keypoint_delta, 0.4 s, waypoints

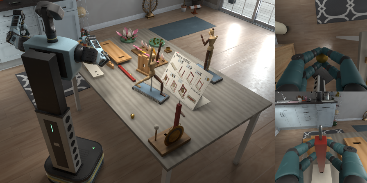R -469 1021 2048, -45 40 80, 87 1 49, 17, tips 19 -17 130, 19 16 130, -19 16 130, -19 -17 130. L -993 994 2032, -8 99 13, 87 0 50, 0, tips 19 8 129, 19 -5 130, -19 -4 129, -19 8 130. Base. Camera 1266, 1 62 79, 100 -1 0

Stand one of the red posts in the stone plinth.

R501511500513501506486501492t500525488i500458469m500458469r500541471 L501499500499501500499501500t499492496i500515492m500514492r500483491 B500500500
